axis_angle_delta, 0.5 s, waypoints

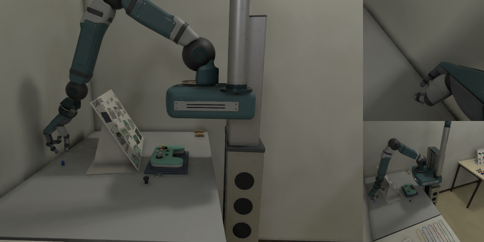R 575 68 858, -13 -9 -99, 97 21 -15, 10, tips 15 29 125, 16 65 125, 7 43 74. Base. Camera -8 909 1178, 14 -96 -23, -99 -14 -1

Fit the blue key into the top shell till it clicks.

position: 2.0 -2.7 -1.5; rotation: -0.33 -0.78 -0.53 2.6; gripper: 1.0; thumb: 0.0 0.0 0.0; index: 0.0 0.0 0.0; middle: 0.0 0.0 0.0
base: 0.0 0.0 0.0
